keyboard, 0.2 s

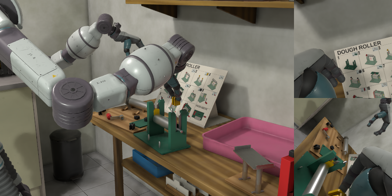R 109 397 1392, 31 93 21, -45 -5 89, 4, tips 22 39 153, 24 71 155, 9 56 79. L -54 336 1887, 30 94 -18, -72 10 -68, 72, tips 21 -12 153, 29 -104 154, 6 -105 154. Camera 1433, 0 28 96, 100 1 0

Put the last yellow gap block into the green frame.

R> d6 f3 s9 x4
